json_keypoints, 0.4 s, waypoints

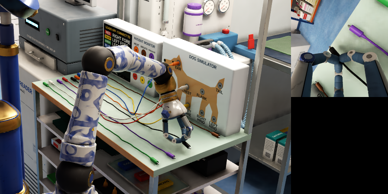R 487 4 32, 4 -51 -86, -8 86 -51, 2, tips 0 -9 129, 9 3 132, -9 2 132. Base. Camera -536 -1068 842, 57 72 -40, 80 -60 5
{"arm": {"points": [482.6, 64.3, 135.5, 488.2, -6.0, 37.8, 486.5, 13.1, 26.5], "thumb": [0.0, -8.9, 128.8], "index": [9.1, 2.6, 131.8], "middle": [-8.7, 2.2, 131.7]}, "base": [0.0, 0.0, 0.000]}

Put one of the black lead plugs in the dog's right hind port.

{"arm": {"points": [481.4, 65.6, 142.3, 490.9, -4.1, 44.6, 488.5, 12.8, 34.2], "thumb": [0.0, -3.8, 126.8], "index": [-5.0, -2.4, 121.9], "middle": [5.3, -2.7, 121.8]}, "base": [0.1, 0.0, 0.000]}
